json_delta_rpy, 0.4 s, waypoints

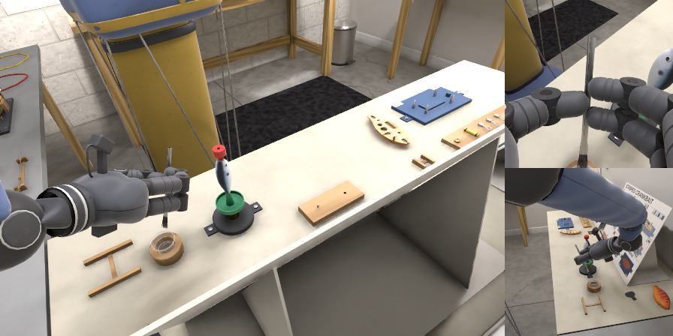R 614 -172 131, -54 65 -54, 77 63 0, 0, tips 0 -12 158, 15 9 160, -15 8 160. Base. Camera 1037 -197 484, -68 30 -66, 48 87 -10

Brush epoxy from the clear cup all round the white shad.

{"arm": {"position": {"x": 8.4, "y": -9.6, "z": -31.9}, "rotation": {"roll": 0.1, "pitch": 0.1, "yaw": 0.5}, "thumb": {"thumb_x": 0.0, "thumb_y": 7.3, "thumb_z": -4.2}, "index": {"index_x": 0.0, "index_y": -6.8, "index_z": -4.2}, "middle": {"middle_x": 0.0, "middle_y": -8.0, "middle_z": -5.0}}, "base": {"forward": -0.1, "left": 0.0, "turn_left": 0.0}}
